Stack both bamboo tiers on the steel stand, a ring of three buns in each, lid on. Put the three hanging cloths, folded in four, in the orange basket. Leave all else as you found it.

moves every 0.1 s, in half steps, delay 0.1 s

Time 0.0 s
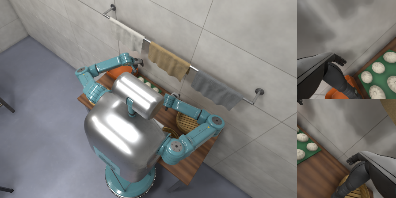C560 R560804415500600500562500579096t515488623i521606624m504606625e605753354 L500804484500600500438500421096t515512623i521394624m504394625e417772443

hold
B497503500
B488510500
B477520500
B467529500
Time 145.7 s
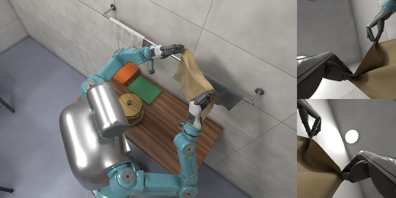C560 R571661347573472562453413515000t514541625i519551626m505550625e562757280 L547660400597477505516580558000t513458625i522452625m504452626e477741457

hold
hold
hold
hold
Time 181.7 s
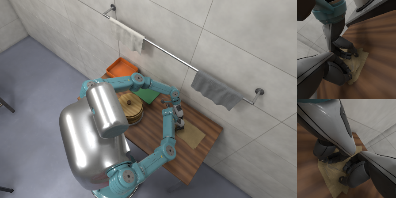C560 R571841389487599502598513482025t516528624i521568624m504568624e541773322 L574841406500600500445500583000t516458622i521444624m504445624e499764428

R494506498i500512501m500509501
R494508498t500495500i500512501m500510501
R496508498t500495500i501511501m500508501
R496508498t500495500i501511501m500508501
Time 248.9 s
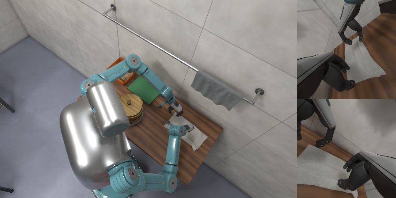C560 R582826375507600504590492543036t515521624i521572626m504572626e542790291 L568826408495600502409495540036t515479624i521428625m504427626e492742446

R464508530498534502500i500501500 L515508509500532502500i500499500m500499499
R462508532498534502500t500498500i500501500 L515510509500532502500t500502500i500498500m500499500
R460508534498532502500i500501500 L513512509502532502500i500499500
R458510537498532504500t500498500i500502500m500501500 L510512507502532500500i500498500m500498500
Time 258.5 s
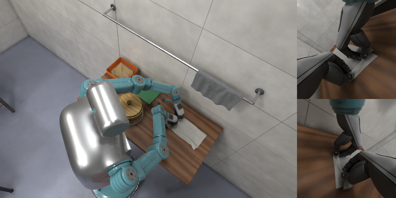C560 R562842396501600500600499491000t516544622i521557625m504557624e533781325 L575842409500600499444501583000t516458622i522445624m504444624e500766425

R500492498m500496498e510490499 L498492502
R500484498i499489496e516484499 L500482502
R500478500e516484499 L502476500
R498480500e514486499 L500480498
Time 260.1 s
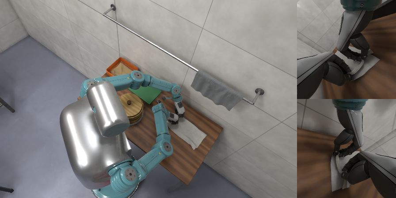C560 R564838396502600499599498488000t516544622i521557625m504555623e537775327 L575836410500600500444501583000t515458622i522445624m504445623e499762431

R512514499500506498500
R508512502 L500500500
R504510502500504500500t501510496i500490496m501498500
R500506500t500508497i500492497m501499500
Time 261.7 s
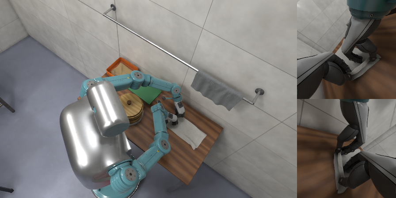C560 R562841396502600499599498484030t515525625i521569625m504569625e534776329 L575836410500600500444501583000t515457622i522445624m504445623e499762431

hold
R498504500 Lm500503499
R500506500i500501500 Lt503486495
R500506500
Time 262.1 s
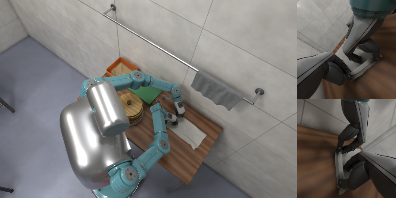C560 R561841396502600499599498484037t515521625i521573625m504573625e534776329 L575836410500600500444501583000t514457622i520445625m504445624e499762431

R500506500
Lt503486494i500512495
R500506500t501499500 Lm500504499
Rt501498500
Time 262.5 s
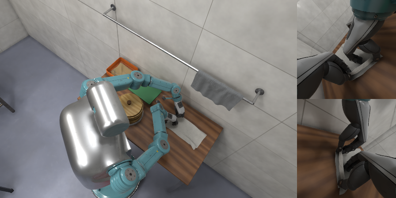C560 R561841397502600499599498484037t514521624i521573625m504573625e534776330 L575836409500600500444501583000t515457623i522445625m504445624e499762431

hold
Rt502498500
Lt502485494
hold
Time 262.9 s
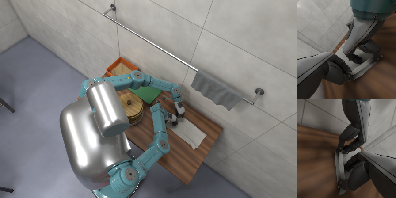C560 R561842397502600499599498484037t514521624i521573625m504573625e533776330 L575836409500600500444501583000t515457623i522445625m504445624e499762431

Rt502498501
hold
Rt503498501
Rt503497501
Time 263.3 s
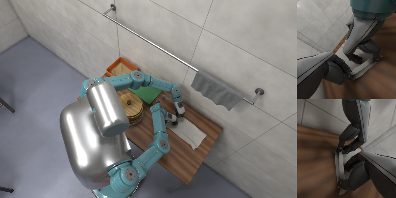C560 R561841396502600499599498484037t514521624i521573625m504573625e534776330 L575836409500600500444501583000t515457623i522445625m504445624e499762431

hold
hold
hold
hold
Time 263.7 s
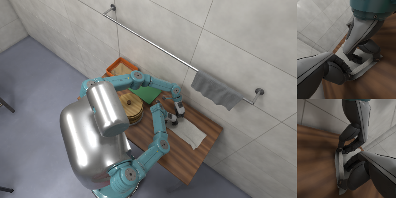C560 R561841396502600499599498484038t515521625i521573625m504573625e534776330 L575836409500600500444501583000t515457623i522445625m504445624e499762431

hold
hold
Rt501503500i500498500m500499500
R502508498t501510498i500493499m500497499
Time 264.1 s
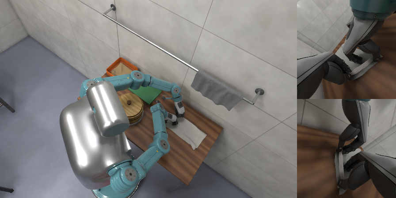C560 R561841397502600499599498484036t515521625i521572625m504573625e534776330 L575836409500600500444501583000t515457623i522445625m504445624e499762431

R504506498t501517496i500489498m500494499
R508506498t502520495i500488497m500493498
Rt501515496i500491498m500494499
R504504498t501509497i500493498m500495499
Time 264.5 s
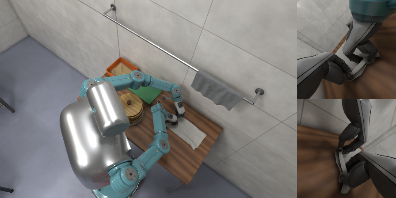C560 R562842396502600499599498484006t516541620i521560623m504565623e534776330 L575836409500600500444501583000t515457623i522445625m504445624e499762431

R504504498t500505499i500495499m500496500
R504504498t500504500m500496500
R504504500t500503500i500497500
Rt500500501i500499501
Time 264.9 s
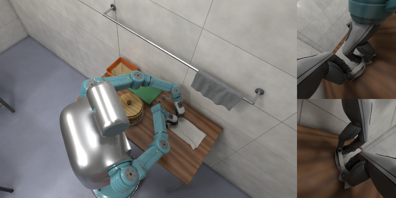C560 R563842396502600499599497484001t517543620i521557623m505561623e534776330 L575836410500600500444501583000t515457623i522445625m504445624e499762431

Rt499497502i500500501m500500501
Rt499495502i500501501
Rt499495502i500502501
Rt499495502i500503501m500501501
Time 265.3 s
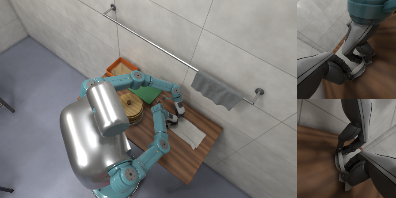C560 R563842396502600499599497484003t516540622i521557623m505560624e534776330 L575836409500600500444501583000t515457623i522445625m504445624e499762431

Rt499495502
Rt500494502i500504502
hold
hold
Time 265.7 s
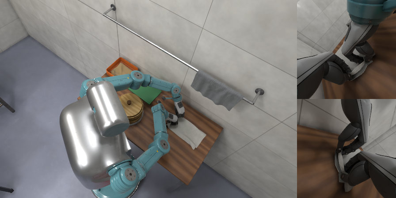C560 R563842396502600499599497484007t516538623i521558624m505561624e534776330 L575836409500600500444501583000t515457623i522445625m504445624e499762431

hold
R500508498m500500501
hold
Rt500495502i500504501m500501501
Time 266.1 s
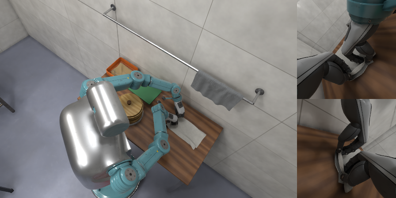C560 R563842396503600499599497484007t516537623i521558624m505561625e534776330 L575836409500600500444501583000t515457623i522445625m504445624e499762431

R502506498t500498501i500501500m500501500
Rt500503500i500498500m500499500
R504506498t501509497i500493498m500497499
Rt501515494i500490496m500494498
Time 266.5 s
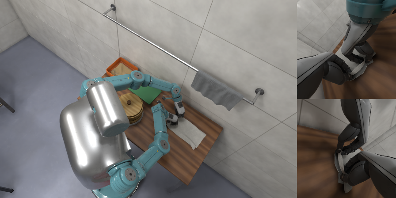C560 R564842396502600499599498484001t516541622i521556624m505559624e534776329 L575836409500600500444501583000t515457623i522445625m504445624e499762431

Rt501514495i500490497
Rt501511496m500496499
R500506500i499492497
Rt501512495i499491496m500497499
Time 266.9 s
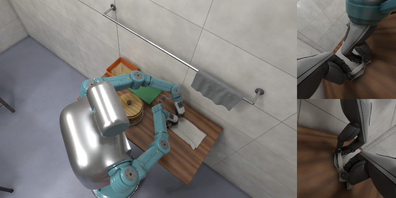C560 R564842396503600499599497484000t516542622i521555624m504556624e534776329 L575836409500600500444501583000t515457623i522445625m504445624e499762431

Ri499491497m500497499
hold
hold
hold
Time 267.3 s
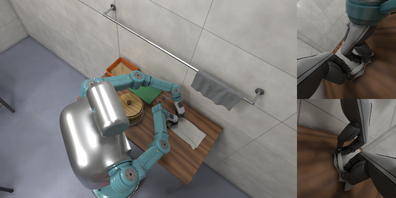C560 R564842396503600499599497484000t516542622i521555624m504555623e534776329 L575836409500600500444501583000t515457623i522445625m504445624e499762431

Rt501513495m500498499
hold
Ri499491496
Rm500497499
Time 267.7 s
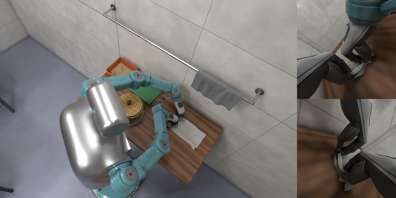C560 R564842396503600499599497484000t516543622i520555624m504555623e534776329 L575836409500600500444501583000t515457623i522445625m504445624e499762431

hold
R500506498
R500500498
R498494498 L500498500
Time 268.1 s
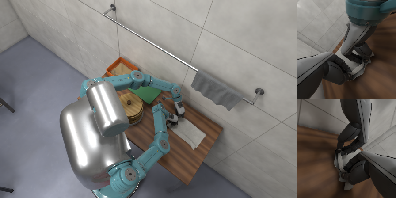C560 R564842396502600499599497484000t516543622i520555624m504554623e534776329 L575836409500600500444501583000t515457623i522445625m504445624e499762431

R498486498 L500496500
R498478498 L500496502
R500476498 L500496500
R500480498 L500496500
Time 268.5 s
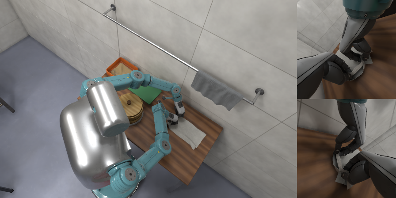C560 R564837396502600499599498484000t516543622i520555624m504554623e536775328 L575835410500600500444501583000t515457623i522445625m504445624e498762431

R500486498
R498490500 L500498500
R500494500
hold
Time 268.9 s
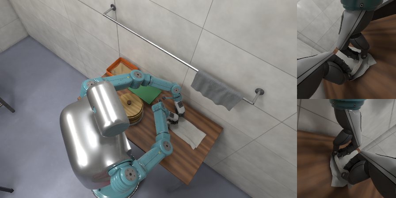C560 R563836395502600499599498484000t516543622i520555624m504554623e537775328 L575834410500600500444501583000t515457623i522445625m504445624e498761432

hold
hold
hold
hold
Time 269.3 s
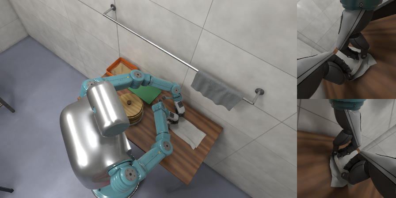C560 R563835395502600499599498484000t516543622i520555624m504554623e537775328 L575834410500600500444501583000t515457623i522445625m504445624e498761432

hold
R502504498
R508508498
R512514497500502502500
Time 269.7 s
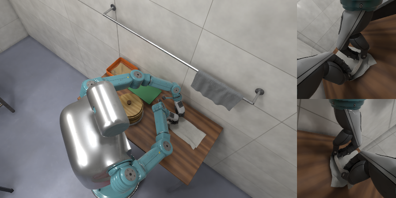C560 R564836395502600499599498484000t516543622i520555624m504554623e537775327 L575834410500600500444501583000t515457623i522445625m504445624e498761432

R514518497
R514518497
R514514497
R510512497
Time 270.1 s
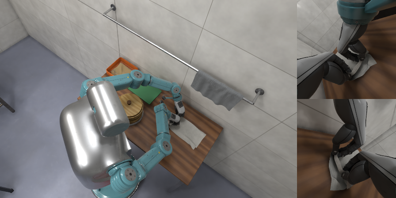C560 R567840395501600499599499483000t516543622i520555624m504554623e536775328 L575834410500600500444501583000t515457623i522445625m504445624e498761432

R506508498500502500500
R500504500t501508497i500493498m500499500
R496500502t500497500i501500500m500504501
R494500500t500491502i501504501m500506502
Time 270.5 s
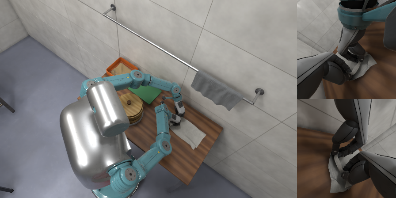C560 R567840395501600499598499482000t516543622i521555624m504555624e536775328 L575834410500600500444501583000t515457623i522445625m504445624e498761432

R494500500t499490502i501505501m500506502
R494498500t500489502i500508501m500507501
R492498502t500494501i500504500m500503500
R492498500t500493500i500506500m500506500
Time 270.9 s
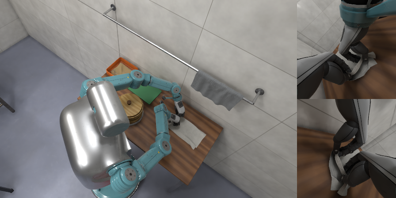C560 R566840395501600499598499482016t515531624i521562625m504562625e535776328 L575834410500600500444501583000t515457623i522445625m504445624e498761432

R494498500t500498500i500502500m500502500
R496498500t500494500i500506500m500506500
R496498502t500497500i500503500m500503500
Rt500493500i500507500m500507500
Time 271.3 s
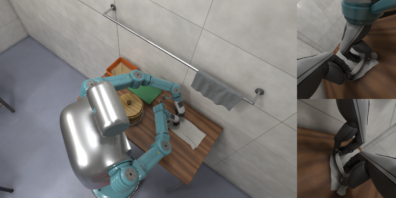C560 R565840395501600499598499482026t515526624i521567625m504567625e535776328 L575834410500600500444501583000t515457623i522445625m504445624e498761432

hold
hold
hold
hold
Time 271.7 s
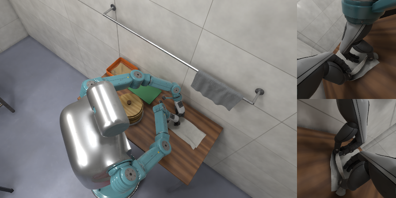C560 R565840395501600499598499482036t515522624i521572625m504572625e535776328 L575834410500600500444501583000t515457623i522445625m504445624e498761432

R502500500t500497500i500503500m500503500
hold
R502500500t500497500
R504502498t500495500i500504500m500504500
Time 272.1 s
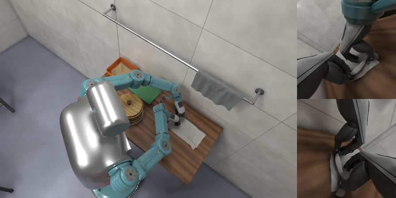C560 R565840395501600499598499482041t515519624i521575625m504575625e535776328 L575834410500600500444501583000t515457623i522445625m504445624e498761432

Rt500497500i500503500m500503500
R502502500t500495500i500505500m500505500
R502502500
R502504500
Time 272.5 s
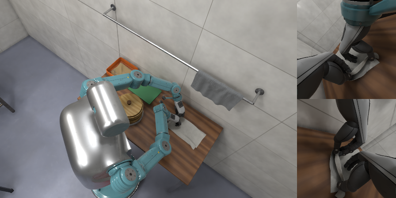C560 R566840395501600499598499482051t515514624i521580625m504580625e535776328 L575834410500600500444501583000t515457623i522445625m504445624e498761432

R500508500
R500508500
R500508500
hold
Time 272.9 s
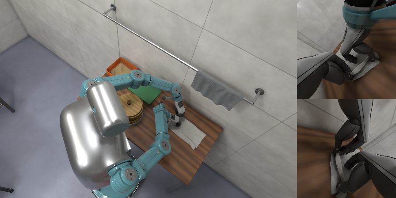C560 R566842395501600499598499482052t514513624i521580625m504581625e535776329 L575834410500600500444501583000t515457623i522445625m504445624e498761432

hold
hold
hold
R500506500t501499501
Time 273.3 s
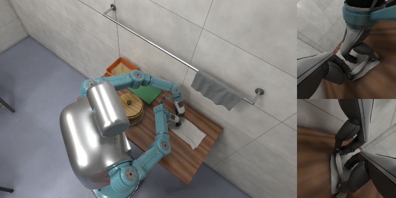C560 R566842395501600499598499482052t514513624i521580625m504581625e535776329 L575834410500600500444501583000t515457623i522445625m504445624e498761432

hold
hold
Rt502499500
Rt502499500
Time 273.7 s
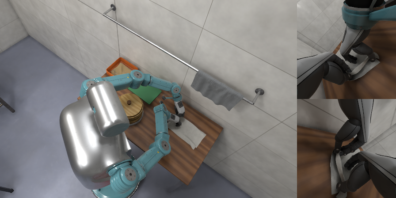C560 R566841395501600499598499482052t514513625i521580625m504581625e535776329 L575834409500600500444501583000t515457623i522445625m504445624e498761432

R498506498
hold
Rt502499500
hold
